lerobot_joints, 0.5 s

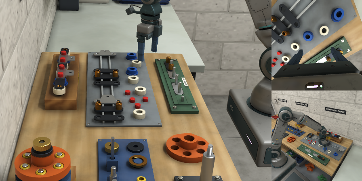R joints 36 25 -1 107 0 48 -4, 443 -292 79, 0 -1 -100, -54 -84 1, 98. Torso joints 516. Base. Camera 643 1259 698, -9 -89 -44, -100 8 5
{"j1.pos": 36.4, "j2.pos": 24.7, "j3.pos": -0.8, "j4.pos": 107.1, "j5.pos": -0.1, "j6.pos": 47.7, "j7.pos": -4.4, "grip.pos": 89, "t1.pos": 516.1, "forward.pos": 0.0, "left.pos": 0.0, "turn_left.pos": 0.0}

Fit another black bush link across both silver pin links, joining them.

{"j1.pos": 19.8, "j2.pos": 35.1, "j3.pos": -9.4, "j4.pos": 91.8, "j5.pos": 6.4, "j6.pos": 53.5, "j7.pos": 43.5, "grip.pos": 89, "t1.pos": 516.1, "forward.pos": 0.0, "left.pos": 0.0, "turn_left.pos": 0.0}
